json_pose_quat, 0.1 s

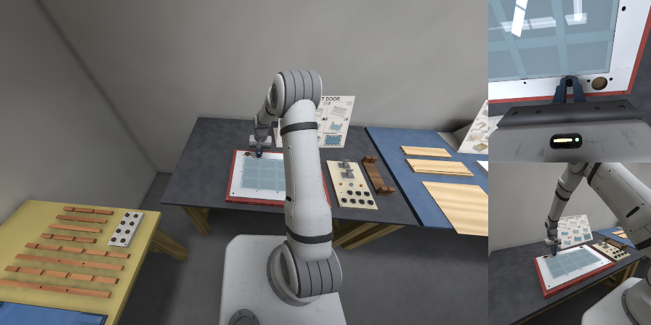R 616 86 58, -1 0 -100, 6 100 0, 12. Base. Camera -1 152 738, 63 2 -78, 3 -100 0
{"arm": {"position": [0.616, 0.086, 0.058], "rotation": [0.004, -0.032, -0.999, 0.001], "gripper": 0.012}, "base": [0.000, 0.000, 0.000]}

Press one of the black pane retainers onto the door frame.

{"arm": {"position": [0.616, 0.086, 0.049], "gripper": 0.000}}
